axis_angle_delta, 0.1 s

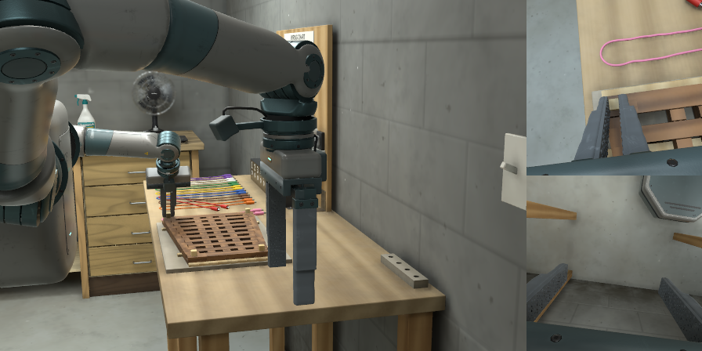R 429 -422 264, 0 0 -100, 0 100 0, 128. L 348 795 54, 0 50 -87, 100 0 0, 14. Base. Camera 235 -1193 550, 20 96 -19, 98 -21 -1

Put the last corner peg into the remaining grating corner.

right position: 0.0 0.0 0.0
left position: 0.0 0.0 -0.5; gripper: 0.0
base: 0.0 0.0 0.0
